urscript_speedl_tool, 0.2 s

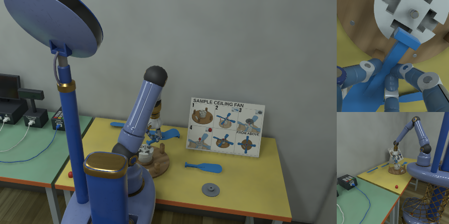R -32 1081 1411, 3 100 6, -59 -3 81, 7, tips 0 -23 146, 5 2 147, -6 1 147. Base. Camera 1210, 2 54 84, 100 -4 0

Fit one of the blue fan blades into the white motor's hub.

speedl(in_tool([0.009, -0.015, 0.041, 0.02, 0.05, -0.11]), a=5)
rq_move(230)
set_thumb([0.000, 0.000, 0.000])
set_index([0.000, 0.000, 0.000])
set_middle([0.000, 0.000, 0.000])
set_base([0.000, 0.000, 0.00])
